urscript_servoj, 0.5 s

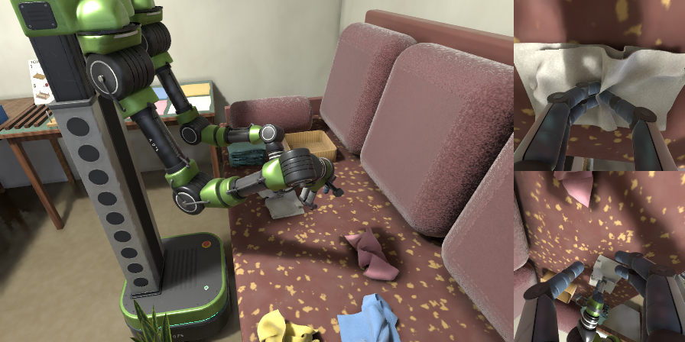R joints 31 18 105 54 -92 141, 574 -348 882, 16 34 -93, -83 -46 -31, 44, tips 0 -31 145, 12 30 147, -12 30 147. L joints -31 16 86 32 -77 127, 500 -98 718, -1 0 -100, 12 -99 0, 0, tips 0 8 144, 12 -5 146, -12 -6 146. Torso joints 519. Base. Camera 322 -1043 1454, 9 83 -55, 99 -14 -5
servoj([0.5353, 0.3135, 1.8251, 0.9507, -1.6013, 2.4649]) # right
rq_move(166) # right
set_thumb([0.000, -0.031, 0.145]) # right
set_index([0.012, 0.030, 0.147]) # right
set_middle([-0.012, 0.030, 0.147]) # right
servoj([-0.5421, 0.2708, 1.5052, 0.5500, -1.3408, 2.2250]) # left
rq_move(255) # left
set_thumb([0.000, 0.008, 0.144]) # left
set_index([0.012, -0.005, 0.146]) # left
set_middle([-0.012, -0.006, 0.146]) # left
set_torso([0.519])
set_base([0.000, 0.000, 0.0000])

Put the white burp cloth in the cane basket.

set_middle([-0.012, 0.030, 0.146]) # right
servoj([-0.5411, 0.2809, 1.5754, 0.5416, -1.4099, 2.2667]) # left
set_thumb([0.000, -0.015, 0.130]) # left
set_index([0.012, 0.013, 0.135]) # left
set_middle([-0.012, 0.013, 0.135]) # left
set_base([0.000, 0.000, 0.0001])
